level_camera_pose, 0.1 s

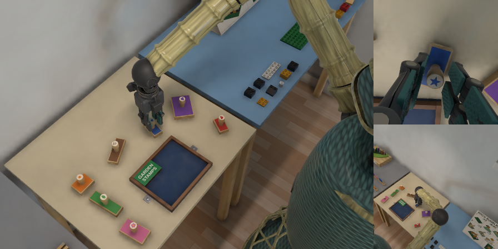R -113 1113 809, 0 100 -1, 79 0 61, 31. Camera 1170, 0 81 58, 100 0 0
R472778452500600499579500561031

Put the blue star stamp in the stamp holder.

R472779452500600499579500561031
